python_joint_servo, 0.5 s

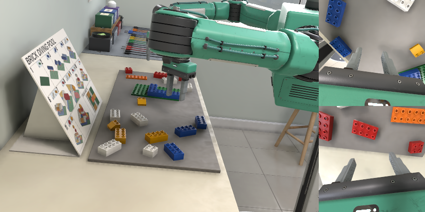R joints 93 55 -98 87 92 -84 -89, 643 -385 89, 0 0 -100, 85 53 0, 78. L joints 98 35 -102 123 -89 80 -30, 447 101 98, 0 0 -100, 89 -45 0, 46. Torso joints 587. Base. Camera 239 1288 523, 20 -91 -37, -96 -25 10
right.servo_j([1.621, 0.952, -1.714, 1.523, 1.601, -1.471, -1.560])
right.gripper.move(0.078)
left.servo_j([1.715, 0.618, -1.784, 2.153, -1.546, 1.395, -0.521])
left.gripper.move(0.046)
torso.move(0.587)
base.move(0.000, 0.000, 0.000)

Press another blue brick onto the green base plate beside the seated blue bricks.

right.servo_j([1.621, 0.950, -1.714, 1.520, 1.601, -1.471, -1.562])
left.servo_j([1.683, 0.926, -1.886, 2.391, -1.696, 1.363, -0.856])
